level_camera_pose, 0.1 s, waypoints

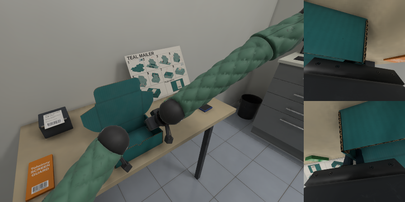R -12 461 516, -35 77 54, -83 0 -55, 9. L -184 477 395, -34 79 51, -83 0 -55, 9. Base. Camera 504, -1 54 84, 100 2 0
R497615379465577554417500445009 L454619349466579551417500445009 B500500500

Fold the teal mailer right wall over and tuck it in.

R497620379465577554416500445004 L454619349466578553417501445000
